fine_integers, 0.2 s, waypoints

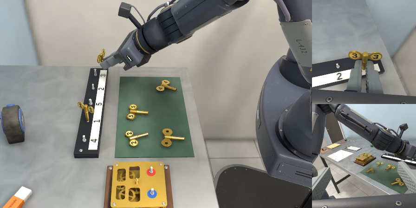R 272 -74 240, 29 96 -7, 94 -30 -16, 110. L 585 152 69, 77 3 -63, 6 -100 3, 6. Base. Camera 265 748 510, 22 -72 -65, -94 -33 5
27199,-7422,24031,-15352,-9577,-12667,11000,58470,15205,6906,-28364,-1126,-13447,636,0,0,0

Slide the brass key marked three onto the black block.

27205,-7438,24028,-15342,-9582,-12673,11000,60588,14807,6317,-27550,-549,-14819,23,5,7,0
